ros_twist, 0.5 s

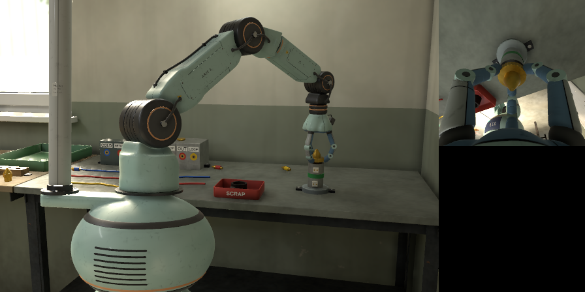R 443 -423 115, 0 0 -100, -89 -45 0, 41, tips 0 -28 146, 25 15 146, -24 14 146. Base. Camera -1098 -354 422, 97 16 -17, 17 -99 0

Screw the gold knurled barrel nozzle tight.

twist: {linear: {x: 0.001, y: 0.000, z: 0.000}, angular: {x: 0.01, y: 0.01, z: -1.81}}
gripper: {position: 0.026}
thumb: {thumb_x: 0.000, thumb_y: 0.000, thumb_z: 0.000}
index: {index_x: 0.000, index_y: 0.000, index_z: 0.000}
middle: {middle_x: 0.000, middle_y: 0.000, middle_z: 0.000}
cmd_vel: {linear: {x: 0.000, y: 0.000}, angular: {z: 0.000}}
